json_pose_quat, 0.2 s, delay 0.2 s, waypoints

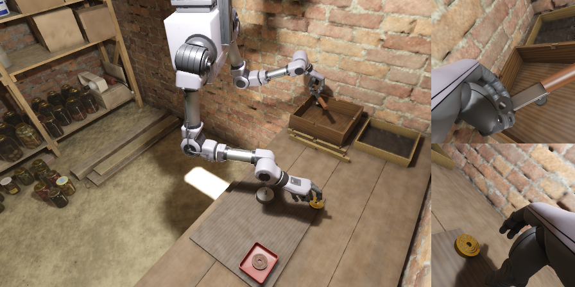R 494 -319 93, 39 -3 -92, 92 5 39, 68, tips 15 5 124, 24 88 125, 5 88 125, -11 40 66, -27 38 60. L 506 360 187, 3 -6 -100, -91 -42 -1, 22, tips 15 -28 124, 22 -65 124, 5 -65 124, -12 -43 56, -28 -40 51. Base. Camera 378 -1013 982, -25 70 -66, 96 27 -8
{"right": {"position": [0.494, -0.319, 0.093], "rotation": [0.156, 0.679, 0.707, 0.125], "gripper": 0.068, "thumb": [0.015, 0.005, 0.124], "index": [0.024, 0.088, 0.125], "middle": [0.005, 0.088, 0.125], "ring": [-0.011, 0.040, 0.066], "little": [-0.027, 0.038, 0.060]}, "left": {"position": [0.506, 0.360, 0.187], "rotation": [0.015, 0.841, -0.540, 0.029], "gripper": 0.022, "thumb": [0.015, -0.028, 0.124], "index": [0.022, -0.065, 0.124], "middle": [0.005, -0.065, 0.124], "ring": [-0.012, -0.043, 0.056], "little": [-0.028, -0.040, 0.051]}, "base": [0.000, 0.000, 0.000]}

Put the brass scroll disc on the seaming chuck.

{"right": {"position": [0.506, -0.296, 0.081], "rotation": [0.171, 0.688, 0.693, 0.133], "ring": [-0.011, 0.040, 0.065], "little": [-0.027, 0.038, 0.059]}, "left": {"rotation": [0.016, 0.841, -0.540, 0.030], "gripper": 0.008, "thumb": [0.018, -0.057, 0.114], "index": [0.021, -0.050, 0.119], "middle": [0.005, -0.053, 0.119], "ring": [-0.012, -0.042, 0.056], "little": [-0.028, -0.041, 0.051]}}
